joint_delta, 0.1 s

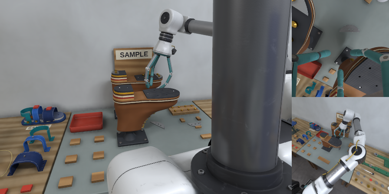R joints 126 37 -111 58 -56 91 25, 698 -188 207, -1 26 -97, -100 9 3, 54, tips 0 -33 200, 29 16 200, -29 17 200. Torso joints 212. Base. Camera -55 122 485, 87 -32 -38, -34 -94 0

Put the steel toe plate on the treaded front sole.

R445561500522516454544501i500500500m500500500 B500500500
